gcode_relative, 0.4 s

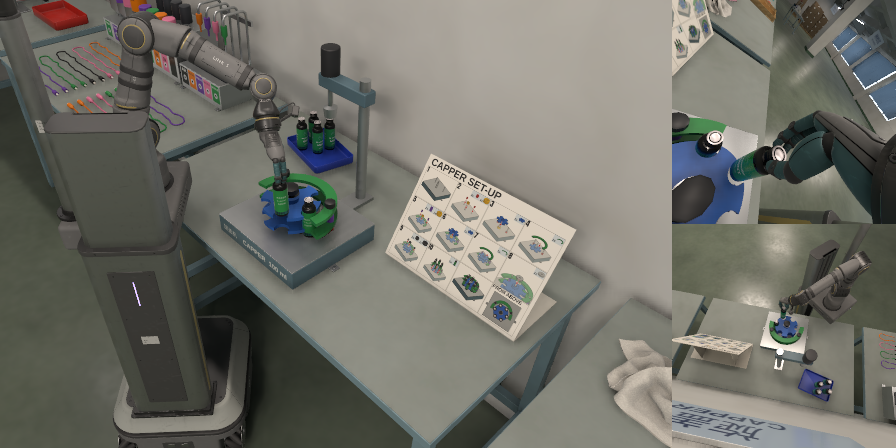R -85 -376 260, 0 0 -100, -99 -17 0, 17, tips 14 23 104, 21 53 105, 6 54 105. Base. Camera -1281 -448 1082, 77 -5 -63, -5 -100 1

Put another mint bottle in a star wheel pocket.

G91 G1 X0.7 Y3.1 Z-12.2 A1.0 B0.4 C0.0 S2.5
